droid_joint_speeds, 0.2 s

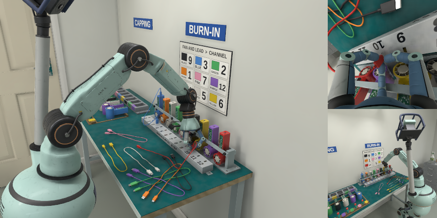R joints -4 36 88 -24 53 -12, 517 -41 47, -6 -32 -95, 84 50 -22, 14, tips 0 -17 132, 11 6 129, -15 7 132. Torso joints 208. Base. Camera -131 -939 683, 45 81 -37, 87 -49 -1

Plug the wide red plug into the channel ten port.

[-0.02, 0.00, -0.02, 0.01, 0.03, 0.01, 1.00, 0.000, 0.000, 0.000, 0.000, 0.000, 0.000, 0.000, 0.000, 0.000, 0.000, 0.000, 0.000, 0.00]
